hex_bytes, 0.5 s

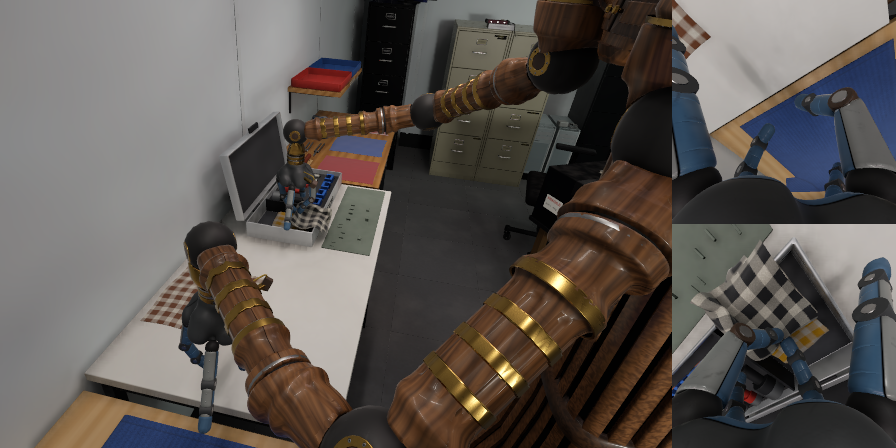R -101 728 1256, 0 100 0, -99 0 14, 0, tips 0 -14 177, 129 0 171, 1 5 178, -115 0 177. L -183 675 543, 0 100 0, 100 0 0, 50, tips 0 35 179, 146 0 157, 0 -34 179, -143 0 160. Base. Camera 1640, 3 53 85, 100 -6 0

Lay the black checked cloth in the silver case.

7F49FB8407E87F282FFF5800800800800800800800800800800800800800800800800800800BED800800800800800800800800800800800800800800800
